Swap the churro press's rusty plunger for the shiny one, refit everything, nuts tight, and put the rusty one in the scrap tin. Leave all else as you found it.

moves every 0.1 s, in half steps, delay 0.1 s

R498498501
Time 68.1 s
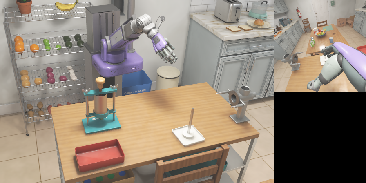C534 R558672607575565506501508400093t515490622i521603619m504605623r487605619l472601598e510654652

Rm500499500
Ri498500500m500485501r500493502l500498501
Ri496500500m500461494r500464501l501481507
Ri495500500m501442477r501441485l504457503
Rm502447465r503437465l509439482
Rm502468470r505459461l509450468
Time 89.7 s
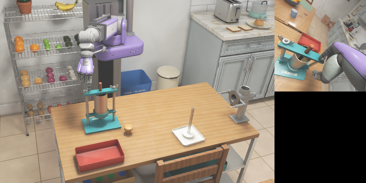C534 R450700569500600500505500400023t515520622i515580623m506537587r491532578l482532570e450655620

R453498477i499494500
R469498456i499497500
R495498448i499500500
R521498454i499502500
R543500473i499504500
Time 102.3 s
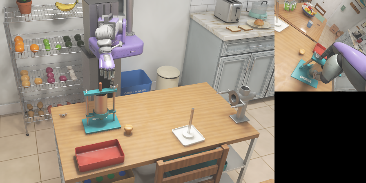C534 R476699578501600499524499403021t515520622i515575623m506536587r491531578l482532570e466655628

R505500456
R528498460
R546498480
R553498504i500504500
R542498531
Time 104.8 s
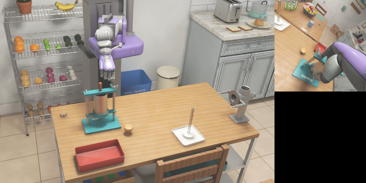C534 R476700578501600500525499403020t515520622i516574622m506536587r491531578l482532570e466656628

R529498457i499502501
R546498480i499503501
R551498504i499503501
R542498531i499503501
R525498548
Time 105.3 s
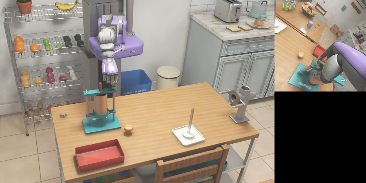C534 R482700570500600500525500403020t515520622i515574623m506536587r491531578l482532570e471655621

R496498553i501500500
R472500545i501497500
R451500523i501495500
R446498499i501494500
R455498472i500495499
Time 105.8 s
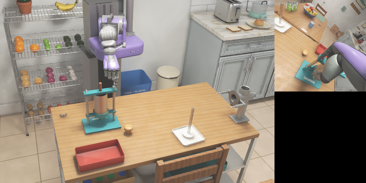C534 R481700580500600499525499403023t515520622i515580623m506536587r491531578l482532570e469656631

R474498454i499498499
R502500448
R528498455i499503500
R545498479i499505501
R553498504i499506501
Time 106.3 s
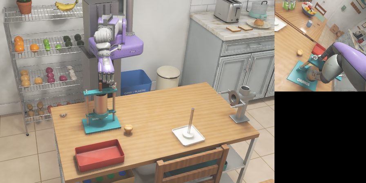C534 R476700571500600500525500403018t515520622i515570622m506536587r491531578l482532570e467655621

R542498531i500505501
R525498548i500503500
R496498553
R472500545i501498500
R453500524i501496500
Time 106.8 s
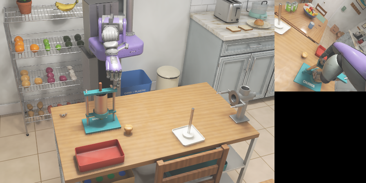C534 R484699577500600499525499403023t515520622i514580623m506536587r491531578l482532570e473655628

R446498499i501494500
R455498472i500494499
R472498453
R500500449i499500499
R526498456i498503500
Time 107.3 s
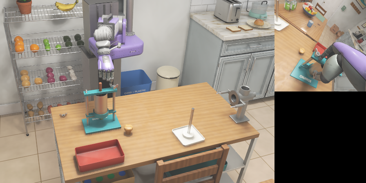C534 R475699577501600500525500403019t515520622i516572623m506536587r491531578l482532570e465655626

R545498479i499502501
R550498502
R537498529i500501500
R517498540
R504500518
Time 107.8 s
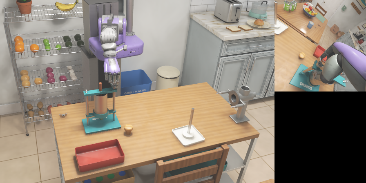C534 R483699572500600500525500403020t515520622i515575623m506536587r491531578l482532570e472655622

R499502485
R488506464
R478506465
R480502480
hold
